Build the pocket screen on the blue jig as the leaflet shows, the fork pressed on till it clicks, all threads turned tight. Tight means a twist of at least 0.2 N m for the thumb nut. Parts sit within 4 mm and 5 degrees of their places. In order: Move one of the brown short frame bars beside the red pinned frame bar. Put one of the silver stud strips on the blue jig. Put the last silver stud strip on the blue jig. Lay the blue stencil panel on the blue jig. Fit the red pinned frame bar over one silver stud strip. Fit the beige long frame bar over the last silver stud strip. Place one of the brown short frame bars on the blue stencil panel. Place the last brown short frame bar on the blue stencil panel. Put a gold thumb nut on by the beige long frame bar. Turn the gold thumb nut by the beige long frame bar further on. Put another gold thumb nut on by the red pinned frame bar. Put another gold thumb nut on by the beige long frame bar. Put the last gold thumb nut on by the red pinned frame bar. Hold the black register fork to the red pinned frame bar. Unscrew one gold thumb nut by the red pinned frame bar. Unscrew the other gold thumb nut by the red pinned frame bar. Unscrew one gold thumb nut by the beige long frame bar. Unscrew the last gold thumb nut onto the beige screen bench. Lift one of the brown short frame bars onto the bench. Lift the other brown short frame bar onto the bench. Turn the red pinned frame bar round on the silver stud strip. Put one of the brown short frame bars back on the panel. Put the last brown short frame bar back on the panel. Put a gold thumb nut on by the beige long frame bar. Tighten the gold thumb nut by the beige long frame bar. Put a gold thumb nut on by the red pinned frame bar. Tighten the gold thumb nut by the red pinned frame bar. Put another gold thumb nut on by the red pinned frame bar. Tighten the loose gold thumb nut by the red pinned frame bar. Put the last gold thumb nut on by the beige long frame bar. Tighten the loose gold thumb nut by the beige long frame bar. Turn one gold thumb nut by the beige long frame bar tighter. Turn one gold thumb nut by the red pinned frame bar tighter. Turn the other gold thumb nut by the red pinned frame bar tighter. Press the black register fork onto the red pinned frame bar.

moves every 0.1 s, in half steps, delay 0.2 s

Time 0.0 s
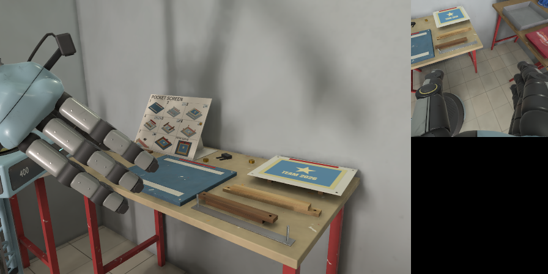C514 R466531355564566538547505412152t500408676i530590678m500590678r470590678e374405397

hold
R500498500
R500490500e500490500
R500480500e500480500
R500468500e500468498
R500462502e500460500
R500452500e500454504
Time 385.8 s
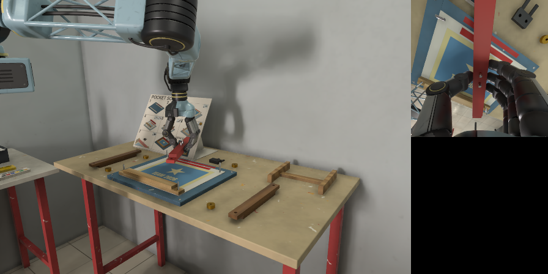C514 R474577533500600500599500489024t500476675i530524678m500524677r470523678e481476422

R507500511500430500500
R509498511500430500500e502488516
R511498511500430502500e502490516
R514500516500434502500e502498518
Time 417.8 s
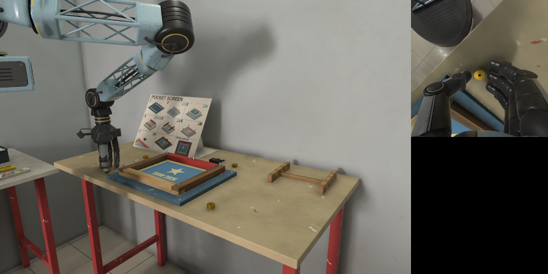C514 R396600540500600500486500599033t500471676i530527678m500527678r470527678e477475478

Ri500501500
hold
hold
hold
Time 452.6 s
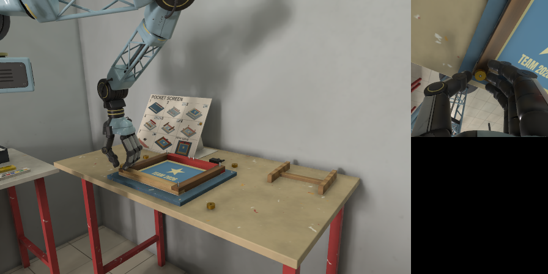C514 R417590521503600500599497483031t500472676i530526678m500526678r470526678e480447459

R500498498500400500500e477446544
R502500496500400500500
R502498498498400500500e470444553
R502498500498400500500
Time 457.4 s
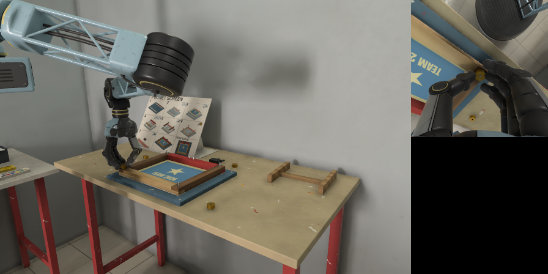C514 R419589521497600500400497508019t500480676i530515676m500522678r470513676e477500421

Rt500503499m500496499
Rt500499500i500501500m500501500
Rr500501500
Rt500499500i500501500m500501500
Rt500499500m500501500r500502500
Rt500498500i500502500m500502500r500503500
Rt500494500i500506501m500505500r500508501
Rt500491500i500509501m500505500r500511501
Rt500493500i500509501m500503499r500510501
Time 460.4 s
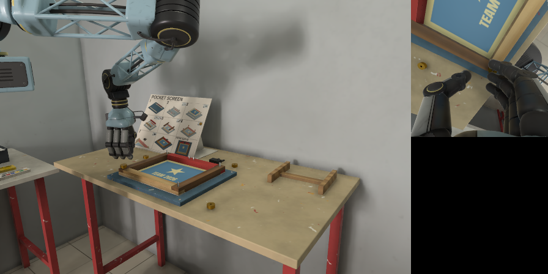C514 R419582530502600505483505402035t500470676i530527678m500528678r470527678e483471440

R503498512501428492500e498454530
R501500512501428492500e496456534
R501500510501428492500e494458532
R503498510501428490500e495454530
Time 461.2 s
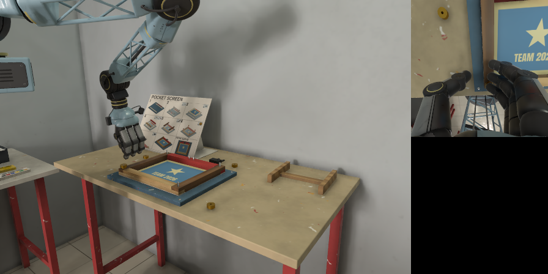C514 R420581535507599511576502434035t500470676i530527678m500528678r470527678e482453453

R503500510497428488500e485454541
R501500512497428488500e483454542
R501500512498430486500e483456542
R503498512498430486500e481454542
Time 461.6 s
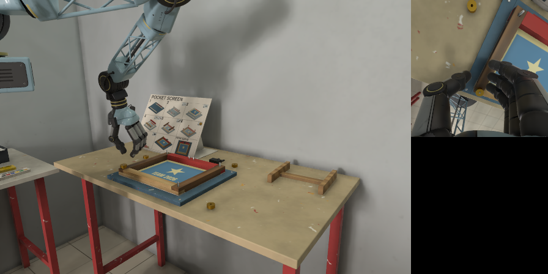C514 R421581537509599514598494479035t500470676i530527678m500528678r470527678e479444461

R503498512498430486500e477456544
R500500514498430484500e477456546
R500500514498430484500e472458549
R500498514496430481500e472458549
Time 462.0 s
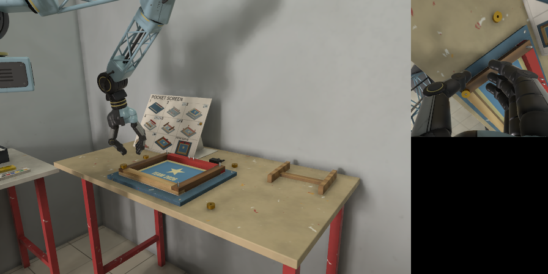C514 R421581540511598518594484529035t500470676i530527678m500528678r470527678e475435470

R503498512496430481500e470460547
R502500514496432481500e468462549
R504500517496432479500e468464549
R504498519494432479500e464466552
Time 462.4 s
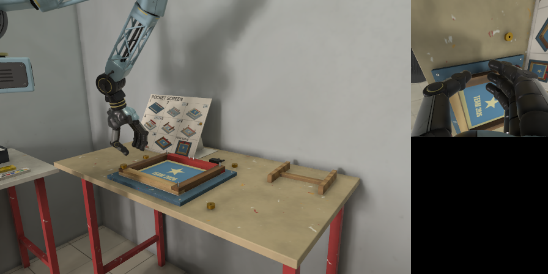C514 R421581543514596523561474574035t500470676i530527678m500528678r470527678e468424482

R502498520494432479500e462468552
R504500531496438479500e461472554
R505500541496448481500e461478554
R508500551493468491500e455472557
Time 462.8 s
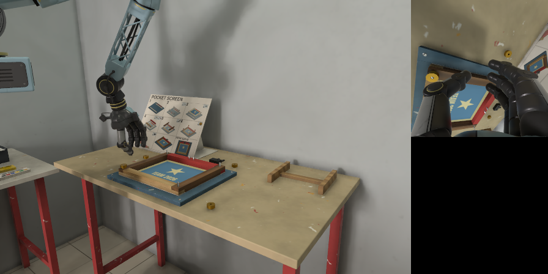C514 R422581547516595526522471593035t500470676i530527678m500528678r470527678e463419490

R508500553490488503500
R510498555487498509500
R509496557487500509500
R508498551487500509500
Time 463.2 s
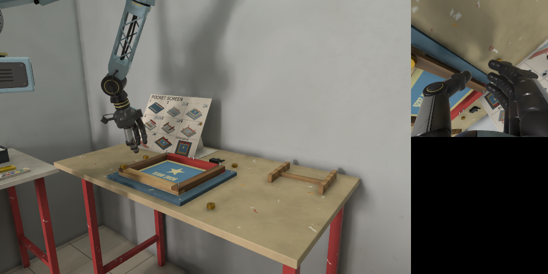C514 R423582556515595526495474596035t500470676i530527678m500528678r470527678e454414501

R506502537487502507500
R505502527491502505500
R503502523492500503500e446488544
R506502519492500503500e460494534
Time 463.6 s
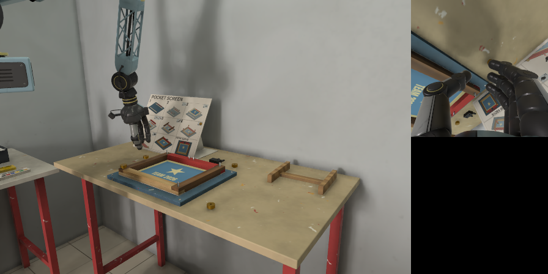C514 R425582566509598518497482598035t500470676i530527678m500528678r470527678e438406516

R503502523491500505500e469500527
R503504523494500503500e497510510
R503504523494500503500e525522493
R504504519491500505500e542528483
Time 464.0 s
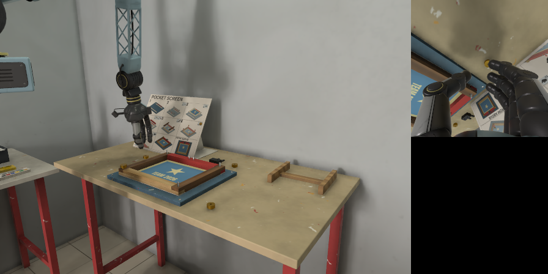C514 R425582570507599513497488599035t500470676i530527678m500528678r470527678e429405523

R502504518491500505500
R502504520491500505500
R501518524491500505500
R505542527489500507500
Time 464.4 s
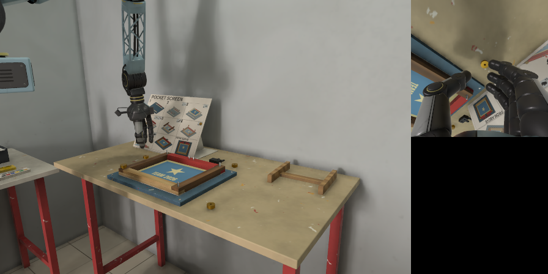C514 R426583574504600507497493600035t500470676i530527678m500528678r470527678e435410521

R505558523491500505500
R502554514
R500536504e498528518
R500516498e495510511
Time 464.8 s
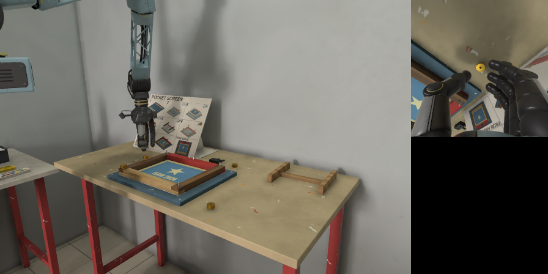C514 R427590579500600500498500600035t500470676i530527678m500528678r470527678e443423521

Re496498504
hold
hold
hold
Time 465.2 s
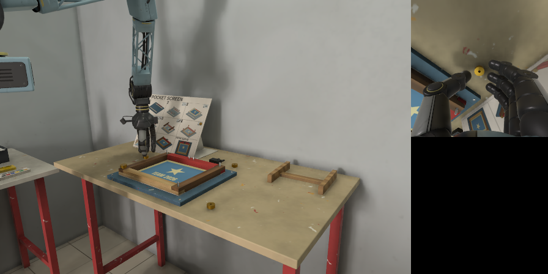C514 R427595580500600500498500600035t500470676i530527678m500528678r470527678e443426523

hold
R500502500
R498506500
R498510500
R498512500
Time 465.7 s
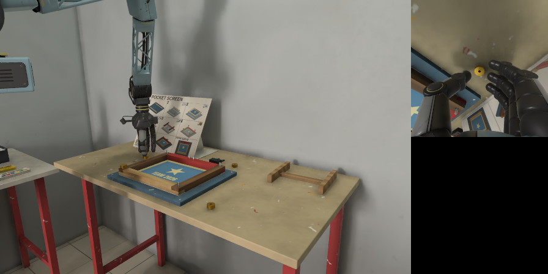C514 R427595580500600500497500600035t500470676i530527678m500528678r470527678e443426523

R500512500
R500512498
R500512498
R500512498
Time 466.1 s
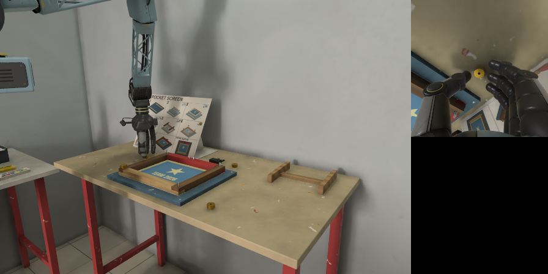C514 R427597580500600500497500600035t500470676i530527678m500528678r470527678e443428524

R500512500
R500510500
R500508500
R500500500
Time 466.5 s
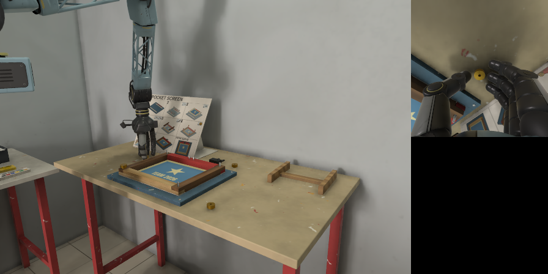C514 R427600580500600500497500600035t500470676i530527678m500528678r470527678e443430525

Rt500501500r500501500
hold
hold
hold
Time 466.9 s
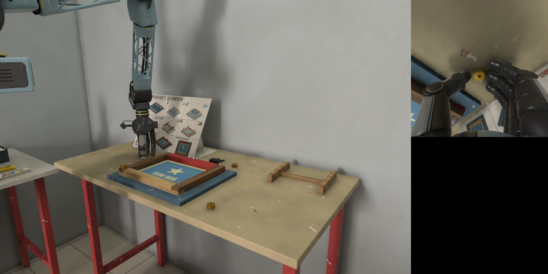C514 R427600580500600500497500600034t500470676i530527678m500528678r470528678e443431525

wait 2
Rt500504500i500497500m500497500r500496500
Rt500505500i500496500m500496500r500495500
Rm500496500
Rt500505500i500496500m500496500r500495500
Rt500505500i500496500m500496500r500495500
Rt500505500i500496500m500496500
Rt500501500i500501500m500501500r500500499
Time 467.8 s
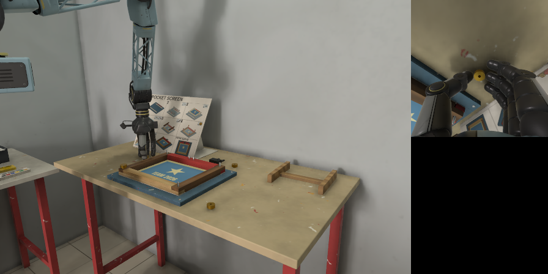C514 R427600580500600500497500600026t500475676i530523678m500523678r470523678e443431525

Rt500504498i500500499m500498499r500499499
Rt500508497i500498499m500496499r500497499
Rt500510496i500496499m500494498r500496499
hold
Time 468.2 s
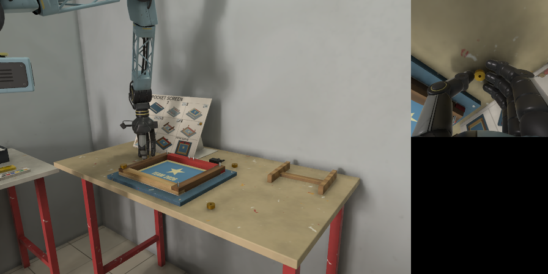C514 R427600580500600500497500600023t500477676i530521677m500523678r470520677e443431525

Rt500508497i500497499m500492497r500497499
Rt500507498m500491498
Ri500498500
Rm500490497
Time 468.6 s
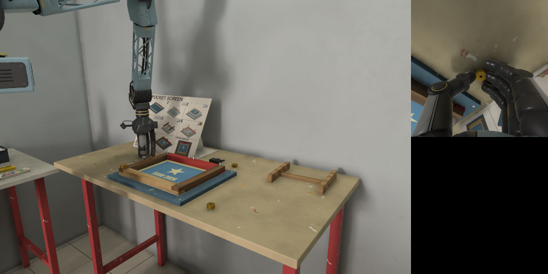C514 R427601580500600500497500600020t500481674i530517676m500523678r470515676e443431525

R500496500r500499500
R500478500t500507498i500499500
R504454498
R515426492
R533414480502500502500e521436440
R564428465506498501500i500499500m500489497r500499500
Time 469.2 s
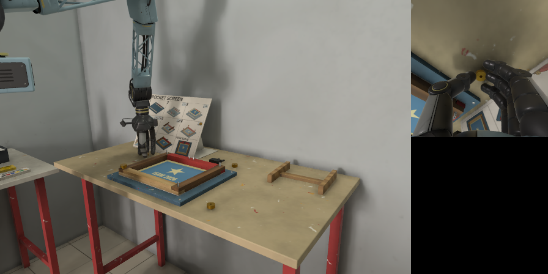C514 R427594580500600500497500600019t500481675i530515676m500523678r470514676e444424521

R588452450510496501500
R599480443510496501500
R593494448508498503500
R569502462506498503500
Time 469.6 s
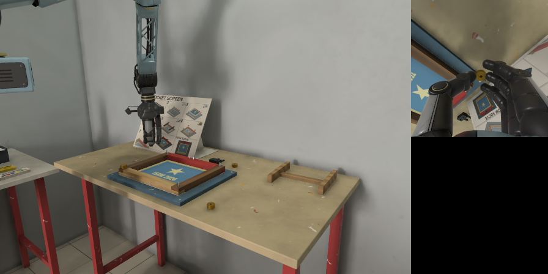C514 R438582574500600504496496600019t500481675i530515676m500523678r470514676e449416509

R545504477t500506498e538518448
R521504488e524514471
R506502497500500498500t500505499i500501501e509508489
Rr500501501e500498500
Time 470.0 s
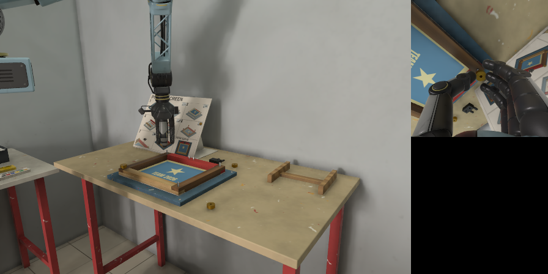C514 R453582566499600509494491599019t500481675i530514676m500523678r470513676e459417494

Ri500501500
Rt500505499m500492498
R500504498t500503499i500501500m500493498r500501500
R500506500t500502499
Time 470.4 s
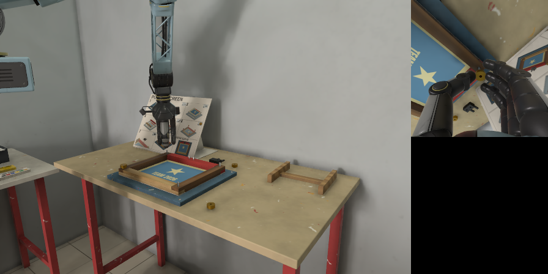C514 R454582565500600509494491599020t500480676i530515677m500523678r470514677e461418493

R498510502i500502501m500494499r500502501
R500512500t500501500i500502501
R500512500t500503499m500493498
R500512500m500494498
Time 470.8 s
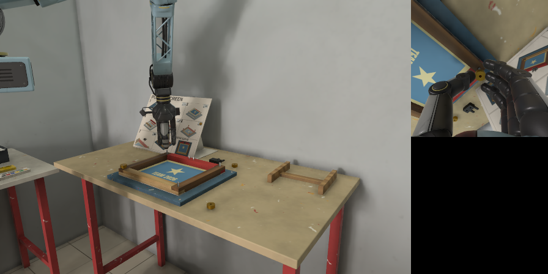C514 R454583565500600509494491599021t500479676i530516677m500523678r470515677e461419493

R498510500t500503499m500495498
R498508500t500502499i500501500m500496499r500501500
R500504500
R500504500
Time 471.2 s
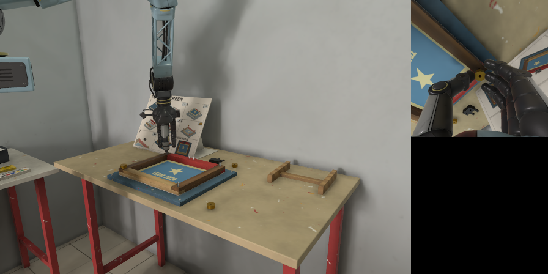C514 R454586565500600509494491599021t500478676i530517678m500522679r470516678e461421494

R500504500t500503499m500495498
R500504500t500505499i500499500m500494498r500499500
R500506500t500506498r500498499
R500508498i500498499m500493498
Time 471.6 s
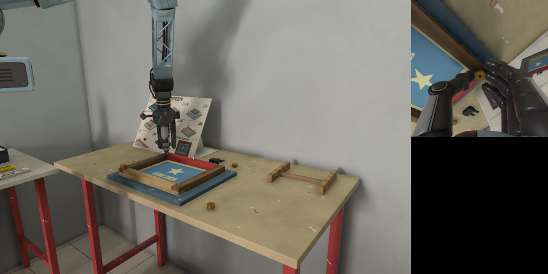C514 R454587565500600509494491599021t500478676i530518678m500522679r470517678e461422495

R500508500m500494498e495502509
R500508500t500504499
R500508500m500493498
R500508498t500505499
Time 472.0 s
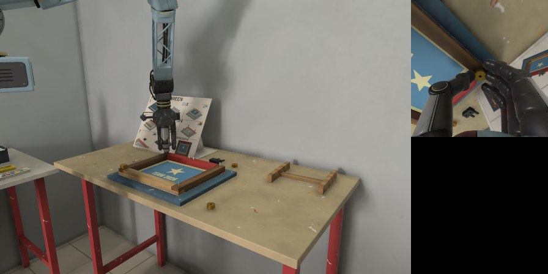C514 R454588565500600509494491599020t500479676i530517677m500522679r470515677e461423496

R500508498
R500498500t500504499
Rm500493498
hold
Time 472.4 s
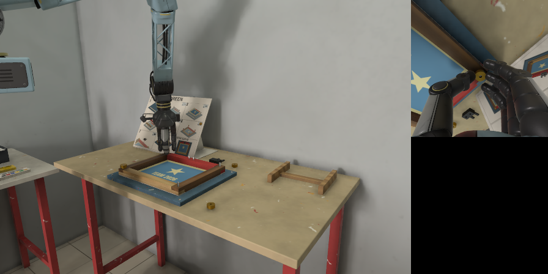C514 R454590565500600509494491599020t500480676i530516677m500523679r470515677e461424497

hold
hold
hold
R500500500494520501500m500492497
R498500500488542501500
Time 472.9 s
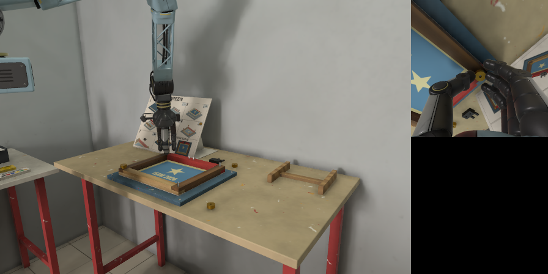C514 R454589566500600509494491599020t500479676i530516677m500523679r470515677e461423497

R498500500490566501500e471488539
R498498500494584499500
R498498498498594500500t500505498m500492498r500499500e458474545
R498500500500596500500
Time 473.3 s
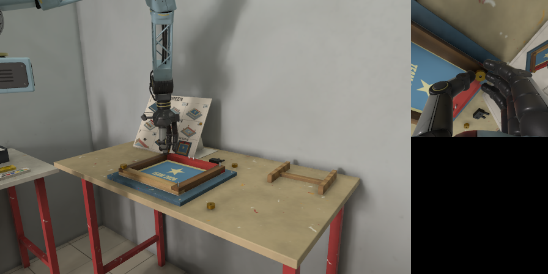C514 R453589566500600503520497598020t500479676i530516677m500522678r470515677e458423501

R498500500500598500500m500491498e456476545
R500498500500604498500t500505498
R500498502500608498500e450480549
R498498502500614500500e450484547
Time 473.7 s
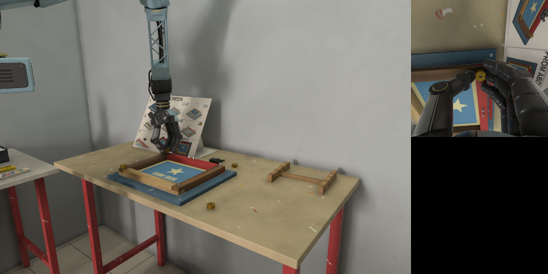C514 R453589566502600502577498564020t500480676i530516677m500523678r470515677e450418510

R500498502500620500500
R500498502500622498500
R502500502500622498500e455494541
R502498502500622500500
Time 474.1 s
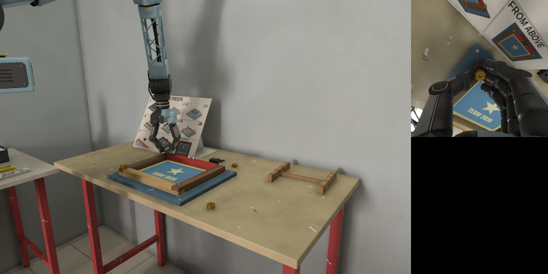C514 R453589566502600500599498489020t500479676i530516677m500522679r470514677e440415519

R502498502500620500500e462498534
R502498500500610500500
R502498500500598498500
R502500500500590500500
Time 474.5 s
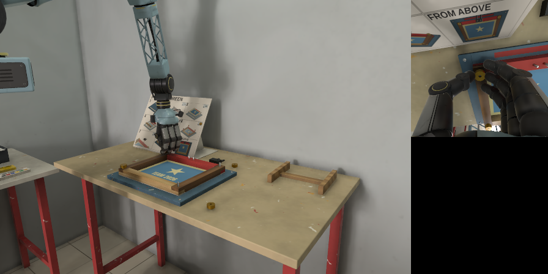C514 R453589566501600498556498417020t500479676i530516677m500522679r470514677e433414526

R502500498500586500500
R502498498500586500500
R502498498500588500500
R502500498500588500500
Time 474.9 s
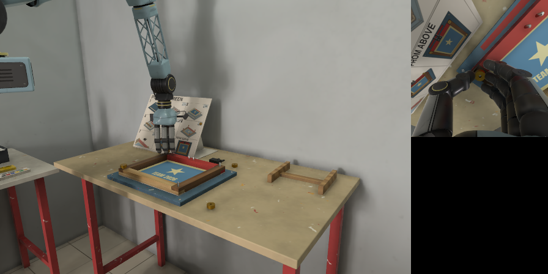C514 R454589566500600498493498400020t500479676i530516677m500521679r470514677e432414527

R502500498500588500500
R500498498500588500500
R500498496500588500500
R502498496500588500500
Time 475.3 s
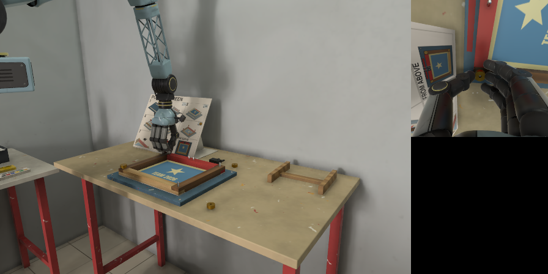C514 R454589566498600498437497423020t500479676i530516677m500522679r470514677e433415526

R502498496500588500500
R500500498500588500500
R500500498500588500500
R500498496500588500500
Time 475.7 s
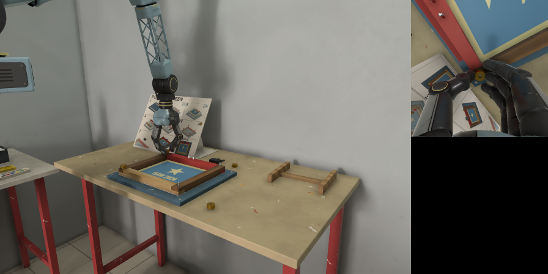C514 R454589566497600499403497474020t500479676i530516677m500522679r470514677e435415524

R500498496500588500500
R500500496500588500500
R498500498500586500500
R498500498500586500500
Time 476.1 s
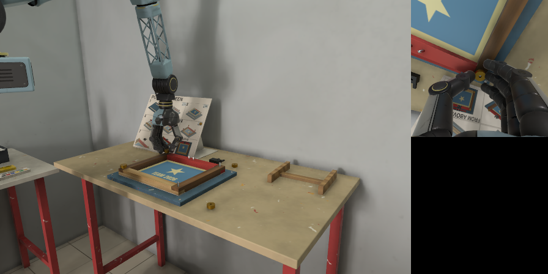C514 R454589566497600501406497535020t500479676i530516677m500522679r470514677e436414523

R498498498498582500500
R500498498498556500500
hold
hold
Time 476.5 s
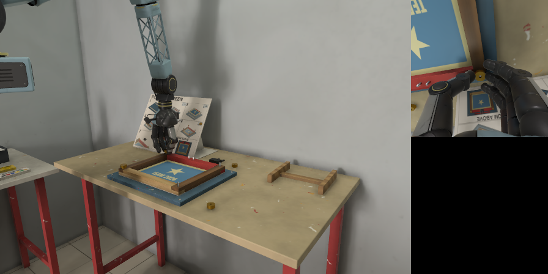C514 R454589566498600502443497582020t500479676i530516677m500522679r470514677e435414523

hold
R500498500502490500500t500503499m500495498e514500487
R500498500502476500500t500501500m500499500e525502477
R500498498502440500500t500499500i500501500m500501500r500501500
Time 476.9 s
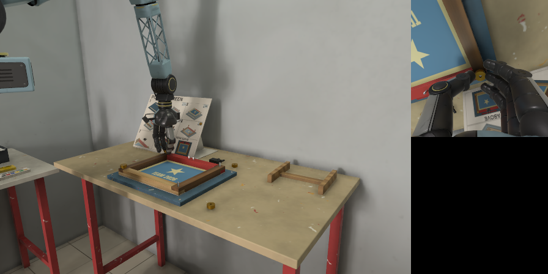C514 R454589566498600502452498587020t500479676i530516677m500522679r470514677e435414524

R500498500500404500500
R502498502500384500500t500498500i500502500m500501500r500502500
R502500502500380500500i500502500r500502500
R502500502500384500500t500495499i500505500m500504499r500505500
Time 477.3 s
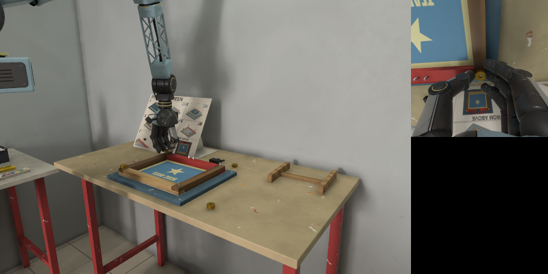C514 R454589565498600502422497562023t500478676i530517677m500524679r470515677e441415518

R500500502500388502500t500495500i500507501r500509501
R500500502500400502500m500502499
R502500500500416500500i500504501r500506501e525518477
R500500502500424500500m500499500e511510489
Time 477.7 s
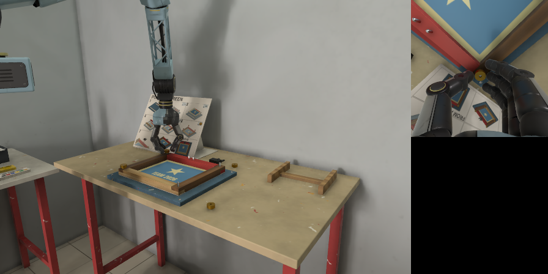C514 R454589566497600499401497485029t500474676i530521677m500527679r470520677e451419509

R496500504500418500500t500499500i500502500r500502500
R498500502500408502500m500499500
R500500500500400502500i500501500e527522473
R498500500500398502500
